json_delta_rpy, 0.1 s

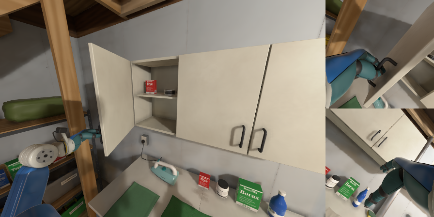R 490 -217 1215, 79 4 -62, 62 3 79, 96, tips 15 -12 123, 21 106 124, 4 106 125. L 425 547 1460, 86 -47 -19, -48 -88 0, 0, tips 13 -50 121, 22 -51 124, 4 -52 125. Base. Head 29 14. Camera 134 48 1716, 85 48 -24, 49 -87 0

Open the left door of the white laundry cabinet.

{"left": {"position": {"x": -5.1, "y": 19.4, "z": 0.3}, "rotation": {"roll": -0.6, "pitch": -0.2, "yaw": -1.6}}}
